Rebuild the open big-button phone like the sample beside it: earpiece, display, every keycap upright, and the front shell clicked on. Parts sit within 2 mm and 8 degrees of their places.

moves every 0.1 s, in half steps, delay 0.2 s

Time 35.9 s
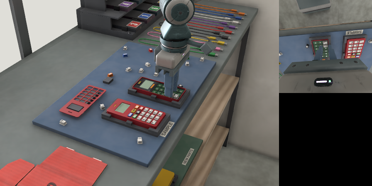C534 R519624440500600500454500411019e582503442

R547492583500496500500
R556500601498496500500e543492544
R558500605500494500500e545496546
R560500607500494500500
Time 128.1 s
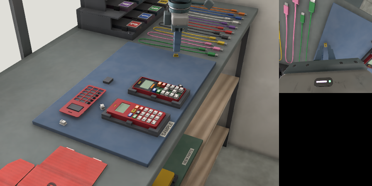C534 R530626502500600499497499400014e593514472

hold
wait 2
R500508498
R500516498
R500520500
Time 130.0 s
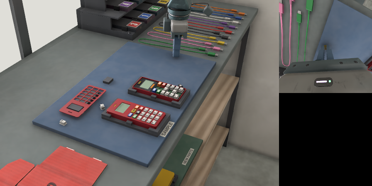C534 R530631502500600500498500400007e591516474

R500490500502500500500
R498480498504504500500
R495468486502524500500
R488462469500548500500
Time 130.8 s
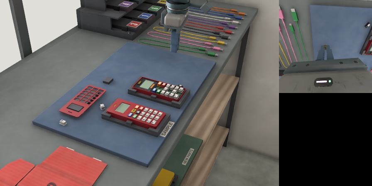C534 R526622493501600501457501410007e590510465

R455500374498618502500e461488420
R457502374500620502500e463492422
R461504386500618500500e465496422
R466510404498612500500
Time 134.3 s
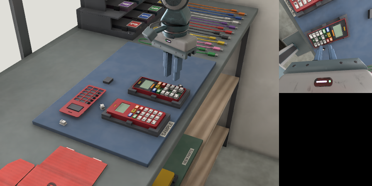C534 R523621454501600500433500574019e581500430

R504512504
hold
R500502500
hold
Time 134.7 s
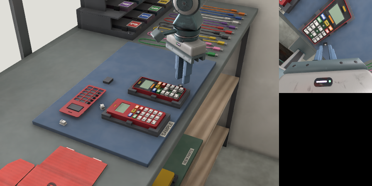C534 R529625457500600500448500586019e581501430

hold
hold
R500490500
R498478498502498500481
R484466493502484500500
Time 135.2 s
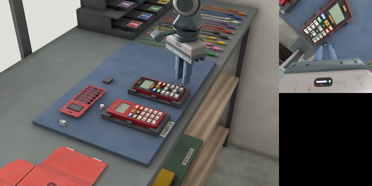C534 R529626457500600500448500585019e581501430

R463464484500466500500
R432476470500444500500
R416494463500430500500
R428516466500440500500e457530514
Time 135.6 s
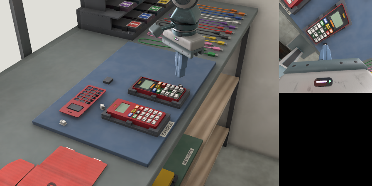C534 R526620455500600501439499579000e583499429

R457530482500460500500
R484526495500482500500
R496516498
R500508498
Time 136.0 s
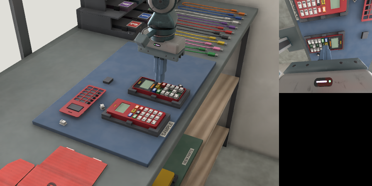C534 R512622449501600501413500548000e575504431

R502506500
R500506500
R500504500
R498502502
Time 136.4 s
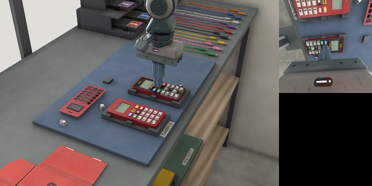C534 R511624449500600501411500546000e574506431

hold
R496502502
R496502502
hold
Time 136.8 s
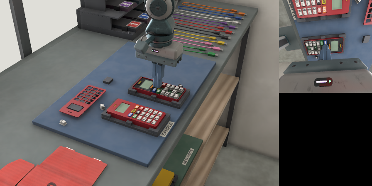C534 R511625449500600501411500547000e573506431

hold
R500492500
R500488500500500500526
R500486500
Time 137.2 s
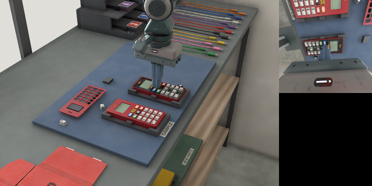C534 R511625450500600501411500547000e573506432

R500488500
R500490500
hold
hold
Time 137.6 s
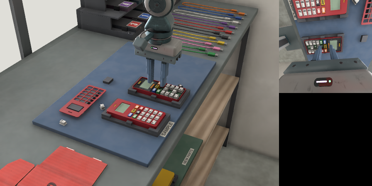C534 R511623450500600501412500547026e574505431

hold
hold
R510490503500510500500
R523484509500522500493
R545486519500538500500
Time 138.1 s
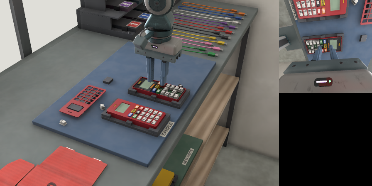C534 R511622449500600501412500547026e574505431

R564496526500548500500
R572506528500552500500
R566514526500550500500
R543524520500540500500
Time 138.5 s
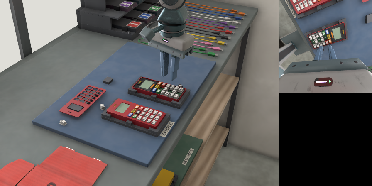C534 R521620454501600501428500570019e580501430

R523528511500526500500
R510522503500512500500
R502512500
R500504500
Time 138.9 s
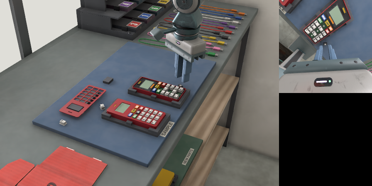C534 R529625457501600501448499585019e582500430

hold
hold
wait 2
R500508500
R502516500
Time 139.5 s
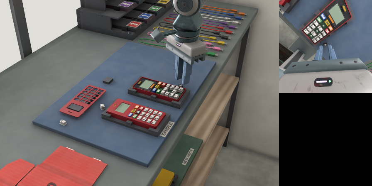C534 R529626457500600501448499586019e581501430

R502520500
R500516500
R500510500
R500506502
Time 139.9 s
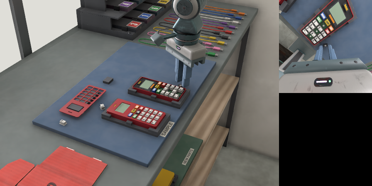C534 R529628457500600501448499586019e579502431

hold
hold
R500500500500500500490
hold
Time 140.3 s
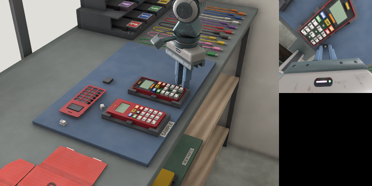C534 R529630457500600501448499586019e578502431

hold
R500500500500500500495
hold
R500500500500500500504
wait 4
R500490500
R500478500498496500500
R496468498498480500500
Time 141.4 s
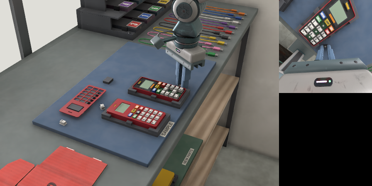C534 R529630457500600501448499586012e578502431

R492462496500458500500
R483464491500430500500
R475468487500410500500
R469480486500400500500
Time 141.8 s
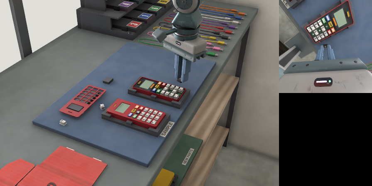C534 R528623456500600500432500573012e582500431

R469492484500398500500e497508526
R469500484500398500500e494512528
R469500486500398500500e491514527
R469500484500398500500e489514525
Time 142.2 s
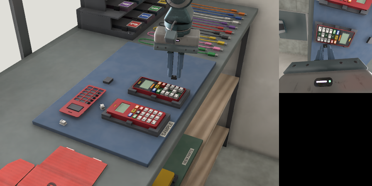C534 R522620453500600500401500511012e583500434

R469500484500398500500
R471504486500400500500
R475508487500406500500
R483514491500428500500
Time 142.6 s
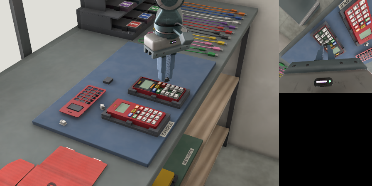C534 R515620450500600500418500442012e581503440

R492516496500452500500
R498514498500476500500
R500508500
R500504500
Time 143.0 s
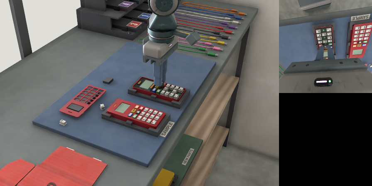C534 R512623449501600500453501412012e579506444

hold
hold
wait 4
R500504500
R500506500
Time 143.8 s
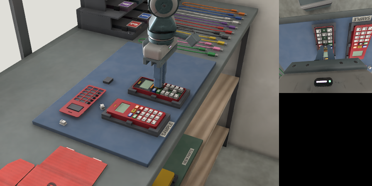C534 R512624449501600500454501411012e578507444

R500508500
R502506500
R502504500
R500502500
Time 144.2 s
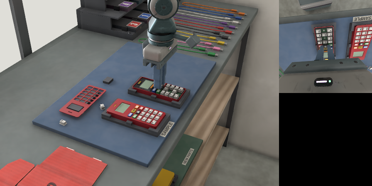C534 R512625449501600500454501411012e578507444

hold
hold
hold
R500500500500500500510
R500500500500500500507
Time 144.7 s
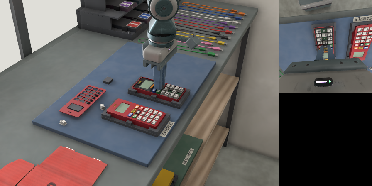C534 R512625449501600500454501411012e577507444

hold
hold
hold
hold
hold
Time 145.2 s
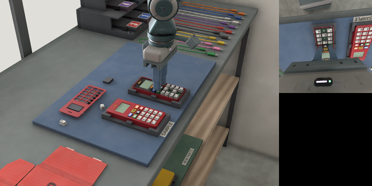C534 R512625449501600500454501411022e577507444

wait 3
R500490500
R498480498502502502500
R488474493502516502500
R473478486502532500500
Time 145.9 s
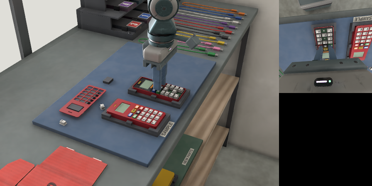C534 R512625449501600500454501411019e578507444

R438488469500554500500
R409496453500570500500
R391500442500578500500
R386500438500578502500e425558456
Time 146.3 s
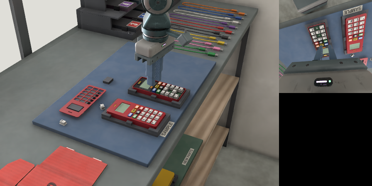C534 R506620446500600501436501424019e575507440

R384498438500580502500
R384500440498580502500
R384500440498580502500
R387502442500578502500
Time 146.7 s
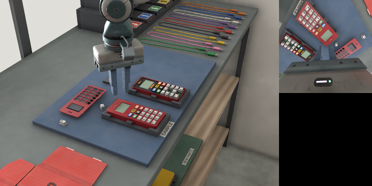C534 R483620434501600502405501469019e560519431

R399506450500576502500
R411512457500570502500
R438518471500556502500
R465526482500538502500
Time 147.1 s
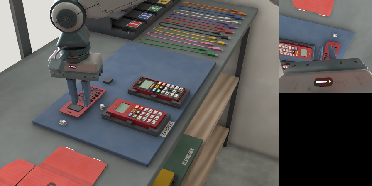C534 R460621422501600501403501524019e545539420

R484522495500520502500
R494514500500508502500
hold
hold
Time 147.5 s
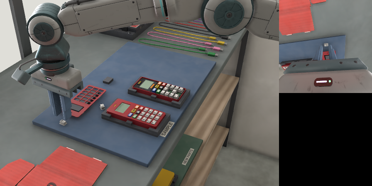C534 R452625417501600502414500552019e539557416

hold
hold
hold
R500508500
R500516500
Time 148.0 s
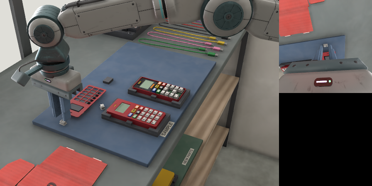C534 R451626417500600502415500552019e539557416

R500520500
R500514500
R500508500
R500506500
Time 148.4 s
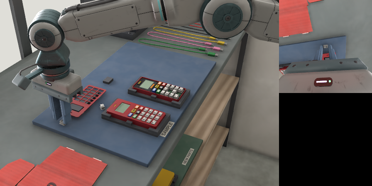C534 R452629417501600502415500552019e539558416

hold
R500502502500500500490
hold
R500500500500502500495
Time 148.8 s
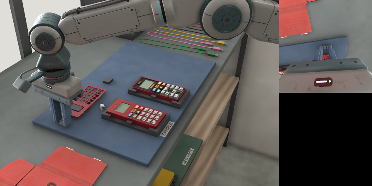C534 R451630417500600502415500552019e538558416

hold
R500500500500500500500
R500500500500498500504
hold
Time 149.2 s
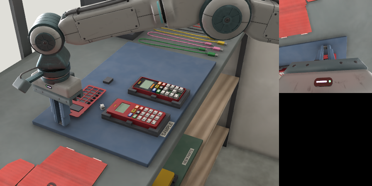C534 R451630417500600502415499553012e538558416

hold
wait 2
R500490500498500500500
R502478502496498500500
R514466507498486500500
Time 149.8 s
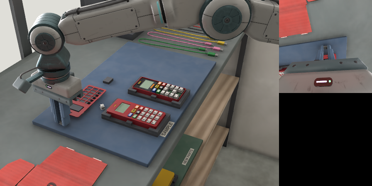C534 R451630417500600502415499552012e538558416

R531462512500470500500
R557464523500454500500
R580468533500444500500
R600476540500436500500
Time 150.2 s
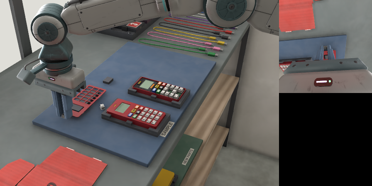C534 R454625418500600500410500543012e541550417

R615486546500428500500e575388550
R627498551500422498500e579402556
R631502555500420498500e581414555
R631502553502420498500e581426549
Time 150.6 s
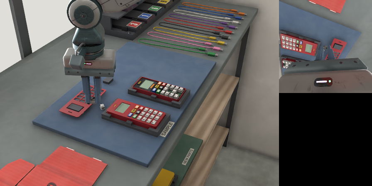C534 R473620426499600500400499500012e554525424

R631502553502420498500
R625504551500422498500
R613508546500422498500
R588512535500432498500
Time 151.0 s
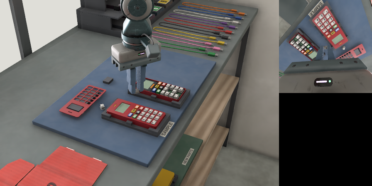C534 R500620437500600501416500446012e571509435

R555516523500450498500
R525516511500470498500
R508512504
R502506500
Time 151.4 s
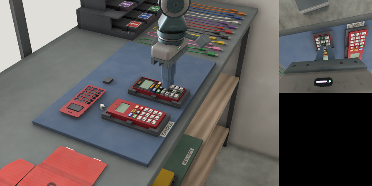C534 R518622444500600500449500414012e582503441

R500502500
hold
hold
hold
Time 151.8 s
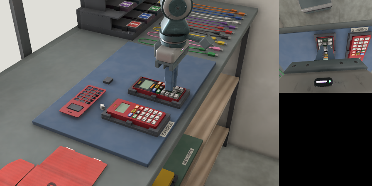C534 R519624445501600500454500411012e582503442

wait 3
R500504500
R500506500
R500506500
R500504500
R500504502
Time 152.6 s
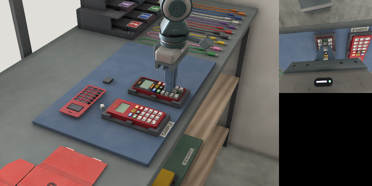C534 R519624445501600500454500411012e582503442

hold
R500502500
hold
hold
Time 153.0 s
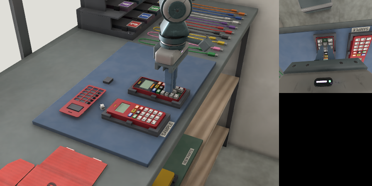C534 R519625445501600500454500411012e581504442

hold
R500500500500500500510
R500500500500500500507
hold
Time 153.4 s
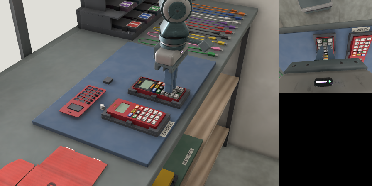C534 R519625445501600500454500411012e581504442

hold
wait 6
R500490500
R498480500
R490474499502492500500
